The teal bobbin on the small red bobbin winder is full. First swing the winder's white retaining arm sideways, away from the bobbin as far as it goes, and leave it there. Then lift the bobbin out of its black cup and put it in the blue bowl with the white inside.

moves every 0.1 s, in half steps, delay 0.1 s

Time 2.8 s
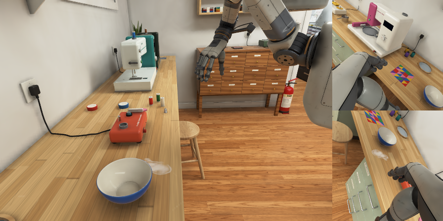C525 R544552441499600500428500431096t515488623i521606624m504606625r487607622l472604602e552477402 L573518297430557543552499585096t515512623i521394624m504394625r487393622l472396602e658546280

hold
Rm500498500
Ri498500500m500481499r500489501l500498501
Ri496500500m500456485r500458494l502476507
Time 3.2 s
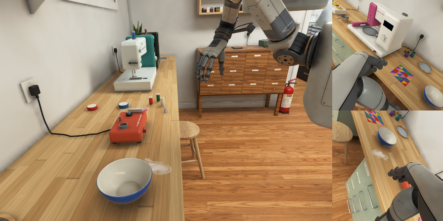C525 R544552441499600500428500431096t515488623i521606624m504600625r487604622l472604603e552477402 L573518297430557543552499585096t515512623i521394624m504394625r487393622l472396602e658546280

Ri495500500m502445462r502437467l506446496
Rm502460457r503450448l507439468
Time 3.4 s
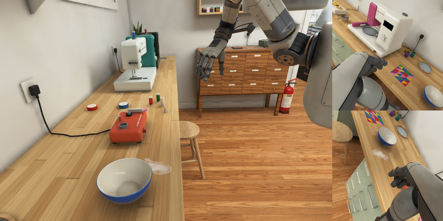C525 R544552441499600500428500431080t515488623i517606624m504560609r488562613l474576609e552477402 L573518297430557543552499585096t515512623i521394624m504394625r487393622l472396602e658546280

Ri498500500m502483470l505462455
Rm501496487l501489465
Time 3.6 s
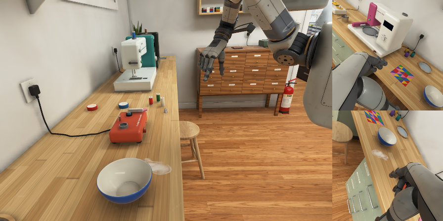C525 R544552441499600500428500431071t515488623i516604624m506544582r490540575l479538577e552477402 L573518297430557543552499585096t515512623i521394624m504394625r487393622l472396602e658546280

Rm500499494l500500486
Rt500501500i500499500m500500495r500501495l500502494
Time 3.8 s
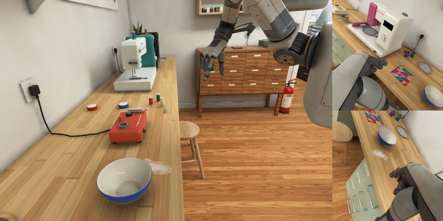C525 R544552441499600500428500431072t515488623i515605624m506543578r490539571l478538563e552477402 L573518297430557543552499585096t515512623i521394624m504394625r487393622l472396602e658546280

R496500500500494500500t500512501i500489501
R490502502500486500500t500514501i500487501
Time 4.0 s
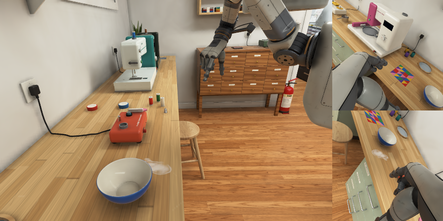C525 R543552441499600500429500430066t515491624i515601625m506544575r490540567l478539560e552477402 L573518297430557543552499585096t515512623i521394624m504394625r487393622l472396602e658546280

R480506503502470502500t500515501i500485501
R468508505504452502500t500513500i500486500
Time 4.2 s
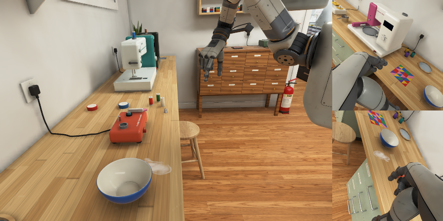C525 R541552441499600501436500423051t515502624i516591625m506544574r490540566l479539560e552477404 L573518297430557543552499585096t515512623i521394624m504394625r487393622l472396602e658546280

R458508505504434502500t500513500i500487500
R450510507504420504500t500513500i500488500
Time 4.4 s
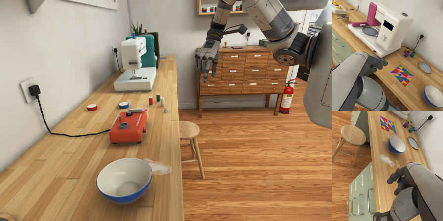C525 R537553442498600502457501410038t515510624i516582625m506544574r490540566l479539560e550478406 L573518297430557543552499585096t515512623i521394624m504394625r487393622l472396602e658546280

R444512509504414504500t500511500i500488500
R444512507504414504500t500509500i500488500
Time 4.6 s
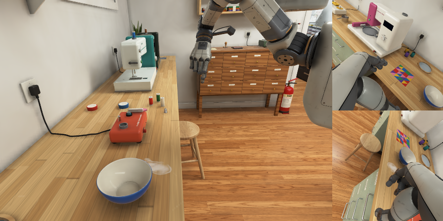C525 R531555443496600503488502401027t515517624i516575625m506544574r490540566l479539560e548480409 L573518297430557543552499585096t515512623i521394624m504394625r487393622l472396602e658546280

R444514507504412504500t500509500i500488500
R444514509506412504500t500509500i500495500
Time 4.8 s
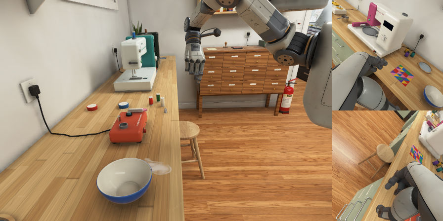C525 R525556443493600503522504403018t515522625i516567626m506544574r490540566l479539560e545483412 L573518297430557543552499585096t515512623i521394624m504394625r487393622l472396602e658546280

R442512510508414504500t500509500i500495500
R442512508510414502500t500504499i500494499r500500499l500500499
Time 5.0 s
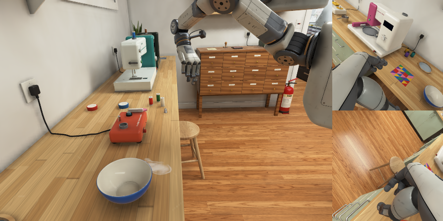C525 R518557444491600503552507415011t515528625i516565626m506544574r490540566l479539560e542487413 L573518297430557543552499585096t515512623i521394624m504394625r487393622l472396602e658546280

R442512508512414502500t501514495i502482494m500500498r500500497l500500498
R442512510512414502500t500505498i500494498m500500499r500500499l501500500
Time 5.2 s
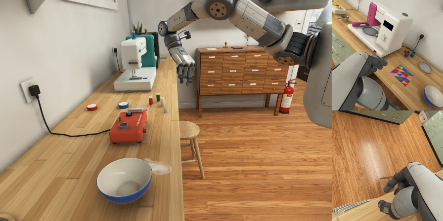C525 R512559445490599505577511437003t516533623i516557624m506544574r490540565l478540559e540492413 L573518297430557543552499585096t515512623i521394624m504394625r487393622l472396602e658546280

R442512510512412502500t501515496i502489496m500500498r500500498l501500498
R444512507512412502500t500497501i499505502m500500501r500500501l500500501
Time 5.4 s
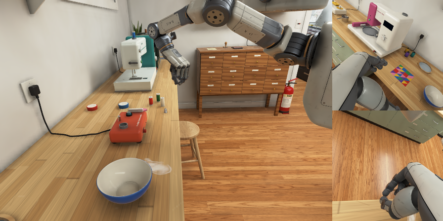C525 R506560446488599505593513466000t516538621i517552622m506544573r490540565l479539559e537496411 L573518297430557543552499585096t515512623i521394624m504394625r487393622l472396602e658546280

R444512507512412502500t501507498i501493498m500500499r500500499l500500499
R444512507514414500500t499492503i498510503m500500502r500500502l500500501e493520472
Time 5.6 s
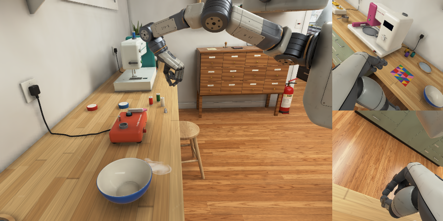C525 R499562447486599506599515499000t516539622i517553623m506544573r490540565l479539559e536499408 L573518297430557543552499585096t515512623i521394624m504394625r487393622l472396602e658546280

R444512507516414500500
R444510507518414500500
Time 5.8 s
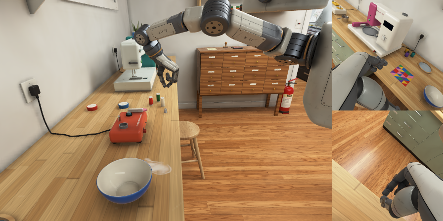C525 R493563448484598507594513532002t515534624i516559625m506544574r490540566l479539559e535501405 L573518297430557543552499585096t515512623i521394624m504394625r487393622l472396602e658546280

R448512507518414498500
R452514505518416498500
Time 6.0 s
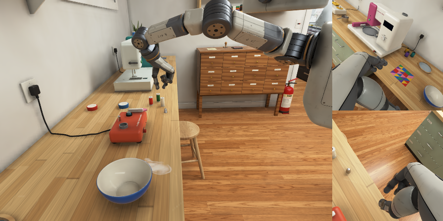C525 R487564449482598508579509561006t515532624i515561625m506544574r490540566l479540559e536502400 L573519297430557543552499585096t515512623i521394624m504394625r487393622l472396602e658546280

R454516505520416497500
R458518505520414499500
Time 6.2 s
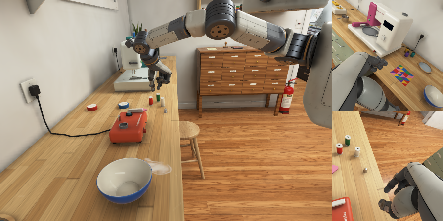C525 R482566450481598510555503583006t515532625i515562625m506544575r490540566l479540559e537502394 L573518297430557543552499585096t515512623i521394624m504394625r487393622l472396602e658546280

R456526507518418500500
R448538507518422500500e504504488
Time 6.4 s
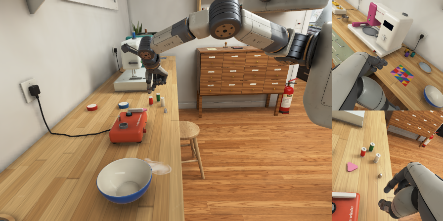C525 R477568450478597510526496596006t515532625i515562625m506544575r490540566l479540559e538501391 L573518297430557543552499585096t515512623i521394624m504394625r487393622l472396602e658546280

R450548509518432500500
R458552507516444500500
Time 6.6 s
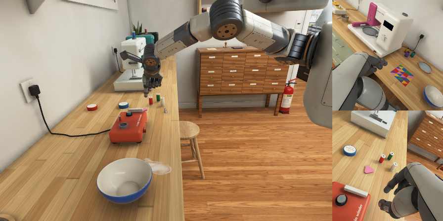C525 R471573451476596511500489599006t515532625i515562625m506544575r490540566l479540559e538503391 L573518297430557543552499585096t515512623i521394624m504394625r487393622l472396602e658546280

R472544505512460502500
R484530504506476502500
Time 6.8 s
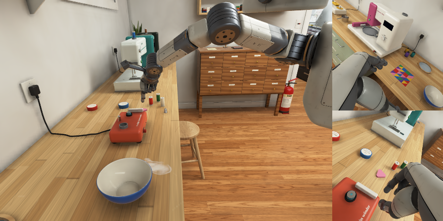C525 R467579451474596511483484597006t515532625i515562625m506544575r490540566l479540559e537506391 L573518297430557543552499585096t515512623i521394624m504394625r487393622l472396602e658546280

R492516504502488502500
hold
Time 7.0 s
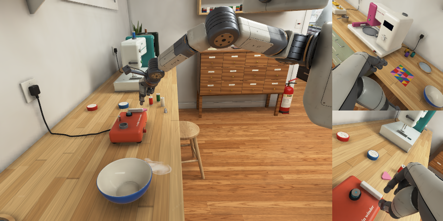C525 R466580452473596511478483596006t515532625i515562625m506544575r490540566l479540559e536508391 L573518297430557543552499585096t515512623i521394624m504394625r487393622l472396602e658546280

hold
R500500500500500500500
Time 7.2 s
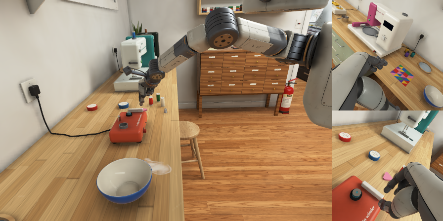C525 R466581452473596511478483596006t515532625i515562625m506544575r490540566l479540559e536508391 L573518297430557543552499585096t515512623i521394624m504394625r487393622l472396602e658546280

R500500500
R500502498
R500510494500502500500
R498520490
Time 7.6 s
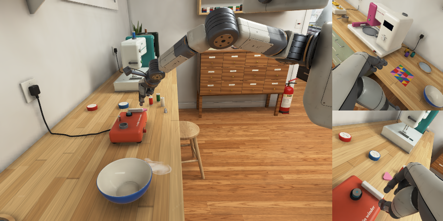C525 R466582451473596511478483596006t515532625i515562625m506544575r490540566l479540559e536508391 L573518297430557543552499585096t515512623i521394624m504394625r487393622l472396602e658546280

R496534488
R496546490500502500500
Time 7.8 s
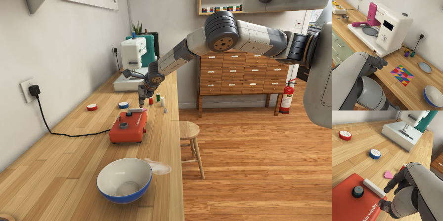C525 R466585450473596511479483596006t515532625i515562625m506544575r490540566l479540559e536511390 L573518297430557543552499585096t515512623i521394624m504394625r487393622l472396602e658546280

R498546496
R500542502
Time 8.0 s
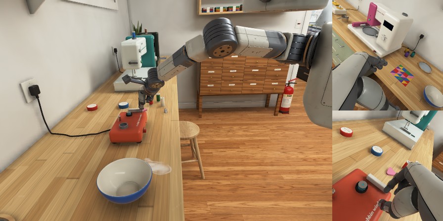C525 R466590449473596511479483596006t515532625i515562625m506544575r490540566l479540559e535516390 L573518297430557543552499585096t515512623i521394624m504394625r487393622l472396602e658546280

R500538502
R500534502
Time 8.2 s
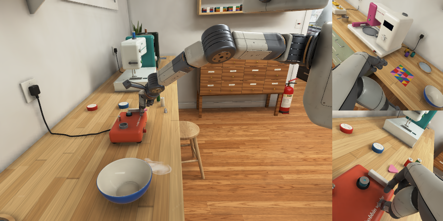C525 R465593449472595511479482596004t515534624i515562625m506544575r490540566l479540559e534519390 L573518297430557543552499585096t515512623i521394624m504394625r487393622l472396602e658546280

R502532510
R503532522t500496501
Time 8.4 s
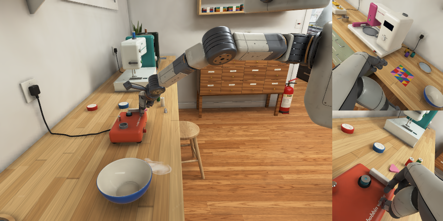C525 R465594449472595511479483596001t516536623i515562625m506544575r490540566l479540559e534519390 L574518296430556543552499585096t515512623i521394624m504394625r487393622l472396602e658546280

R503532528t500494502
R503530528t498492502
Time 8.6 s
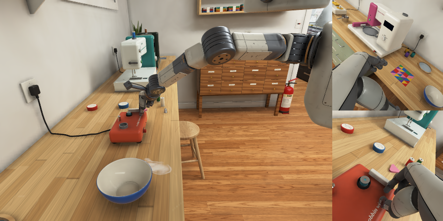C525 R465594451471595510479483596000t518537622i516560625m506544575r490540566l479540559e534519392 L574519296430556543552499585096t515512623i521394624m504394625r487393622l472396602e658546281

R505530530t497493502i500501500
R505530530t497500501i500498500m500500498r500500499l500500499
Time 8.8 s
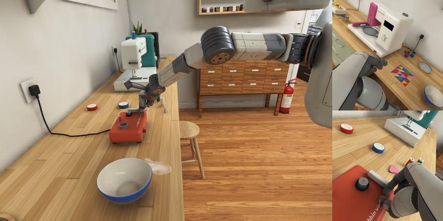C525 R465594452471595510479483596000t519537622i517554623m506544574r490540566l479540559e533519393 L574519296430556543552499585096t515512623i521394624m504394625r487393622l472396602e658546280

R507530532502502496500t498505499i501497499m500500497r500500497l500500497
R507530532t497507498i500498499m500500497
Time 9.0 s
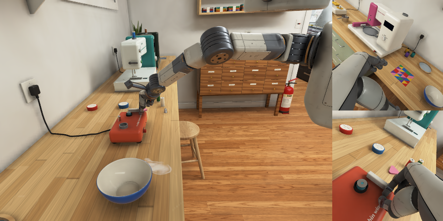C525 R465594454471595511478483596000t519538622i518549622m506544573r490540565l479540558e533519394 L574519296430556543552499585096t515512623i521394624m504394625r487393622l472396602e658546280

Rt497504499i499504501m500500497r500500497
Rt496501500i499505502m500500497r500500497l501501498
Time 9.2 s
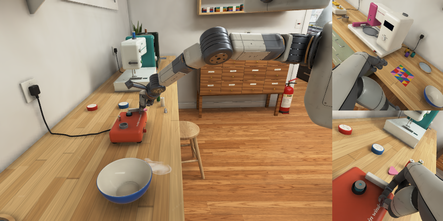C525 R465595456471595511479482596000t520542621i517553623m506544571r490540563l478540556e533520395 L574519296430556543552499585096t515512623i521394624m504394625r487393622l472396602e658546280

Rt494488504i499509503m500500502r500500502l501499503
Rt493485505i499509503m500499504r500500502l500499504
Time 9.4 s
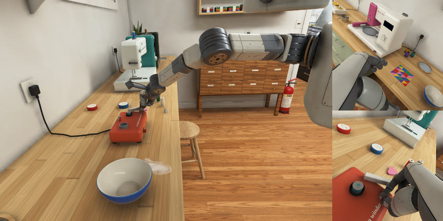C525 R465595456471595511479482596000t520543620i517555623m506544570r490540562l479540556e533520395 L574518296430556543552499585096t515512623i521394624m504394625r487393622l472396602e658546280

Rt491483505i498510503
R506524512t490481505i498508502m500500502r500500502
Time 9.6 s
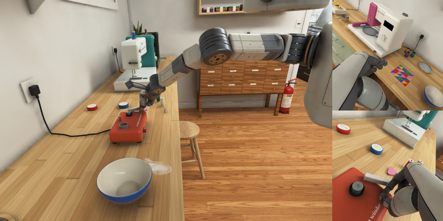C525 R465595456471595511479482596000t520542621i516561626m506543574r490540564l479539559e533520395 L574518297430556543552499585096t515512623i521394624m504394625r487393622l472396602e658546280

R506524514t490479505
R506526514t489478505i500500499
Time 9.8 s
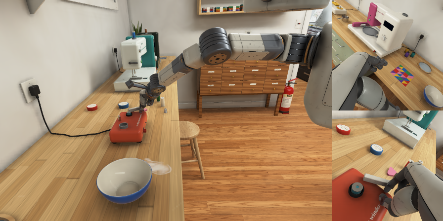C525 R465594457471595511479482596000t520540622i515565626m506543574r490540565l478539560e533520395 L574518296430556543552499585096t515512623i521394624m504394625r487393622l472396602e658546280

Rt487478504i500498499
Rt487478503
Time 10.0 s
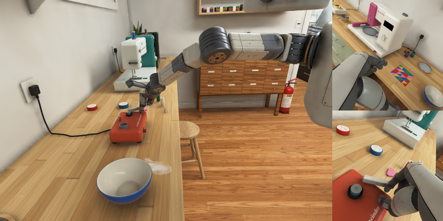C525 R465594457471595511479482596001t520537624i515563625m506544575r490540566l478539560e533519396 L574518296430556543552499585096t515512623i521394624m504394625r487393622l472396602e658546280

Rt486477502i500499500
R508530506t485477502
R508522506t484476502
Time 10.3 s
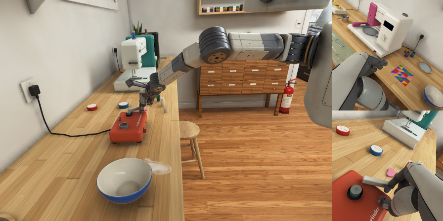C525 R465594457470595511479482596001t519536624i515562625m506544575r490540566l478539560e533519396 L574518296430556543552499585096t515512623i521394624m504394625r487393622l472396602e658546280

R508512506t484475501
R506504506t484475501
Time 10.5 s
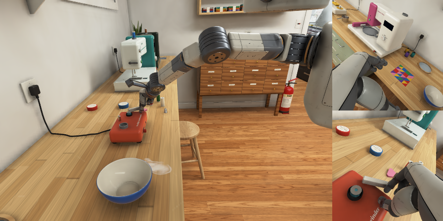C525 R465593458471595511479482596003t517534624i515562625m506544574r490540566l478539560e533518396 L573519297430556543552499585096t515512623i521394624m504394625r487393622l472396602e658546280

R500498508t486478500
R494500510
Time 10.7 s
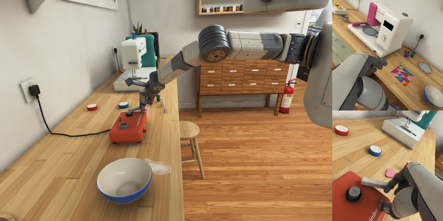C525 R465592458472595511479483596013t509524625i515562625m506544574r490540566l478539560e533517397 L573518297430557543552499585096t515512623i521394624m504394625r487393622l472396602e658546280

R492504508t496491500
R496504504t501498500
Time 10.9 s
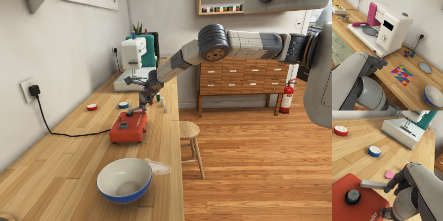C525 R464592460473596511479483596022t504516625i515562625m506544574r490540566l478539560e532518398 L573518297430557543552499585096t515512623i521394624m504394625r487393622l472396602e658546280

R498506502t504503501
Rt507507501
